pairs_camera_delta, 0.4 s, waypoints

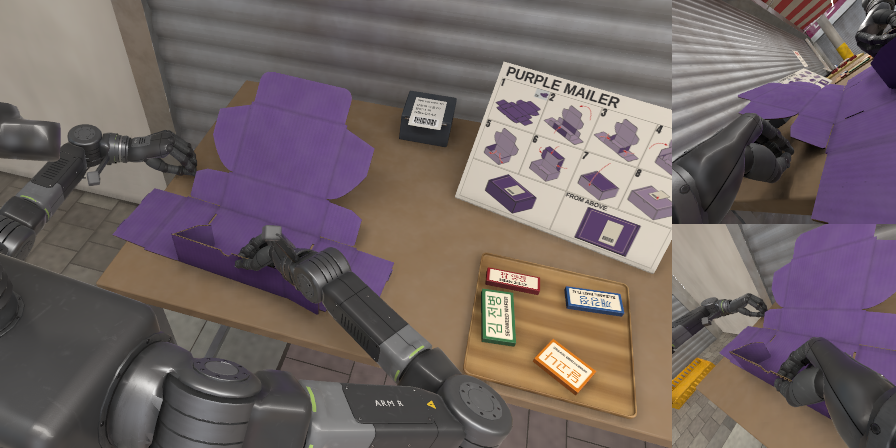R -175 70 1028, -80 37 47, 11 -69 72, 0, tips 17 42 122, 19 55 124, 4 54 123, -12 50 119, -27 55 109. L -330 -120 1253, 66 46 59, -75 50 44, 0, tips 15 -46 120, 22 -54 126, 4 -48 124, -12 -51 122, -27 -53 109. Base. Camera 1651, 1 -68 -74

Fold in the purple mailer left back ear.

R: position x=-1 y=+6 z=+5 rotation rx=-0.8 ry=+0.2 rz=-0.3 thumb thumb_x=-2 thumb_y=+32 thumb_z=-19 index index_x=+0 index_y=-20 index_z=-9 middle middle_x=+0 middle_y=-4 middle_z=-2 ring ring_x=+0 ring_y=-2 ring_z=-1 little little_x=+0 little_y=+0 little_z=+0 | L: position x=+9 y=+34 z=-35 rotation rx=+0.0 ry=-2.4 rz=-0.4 thumb thumb_x=-1 thumb_y=+3 thumb_z=+1 index index_x=+0 index_y=+1 index_z=+0 middle middle_x=+0 middle_y=-1 middle_z=+1 ring ring_x=+0 ring_y=+0 ring_z=+0 little little_x=-1 little_y=-1 little_z=+0 | base forward=+0 left=+0 turn_left=+0.0
